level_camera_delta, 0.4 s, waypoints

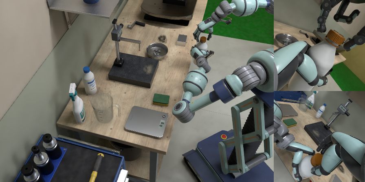R 369 1115 1342, 0 100 -1, -99 0 -10, 48, tips 16 14 125, 24 77 126, 6 77 125, -10 41 62. L 385 1217 1364, 55 40 73, 78 6 -62, 45, tips 15 -13 123, 20 -71 124, 5 -74 124, -13 -79 121. Camera 1362, -2 76 64, 100 2 0

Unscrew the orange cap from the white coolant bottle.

R501500500500534500498t500502500i500500500m500500500r500499504 L500499500500500500485t503467494i500518496m500508498r501510499
